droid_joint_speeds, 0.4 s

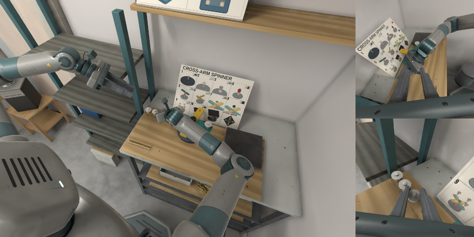R joints 69 14 -79 97 -135 52 33, 685 171 75, 47 62 -63, 80 -60 0, 29. L joints 130 72 -113 124 -59 45 -16, 535 222 328, 37 -70 -62, -88 -47 0, 28. Torso joints 695. Camera 119 -234 851, 56 29 -77, 48 -88 2

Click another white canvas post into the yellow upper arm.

[0.03, 0.00, 0.01, 0.02, 0.03, 0.03, 0.00, 1.00, 0.00, 0.00, 0.00, 0.00, 0.00, 0.00, 0.00, 0.78, 0.000]
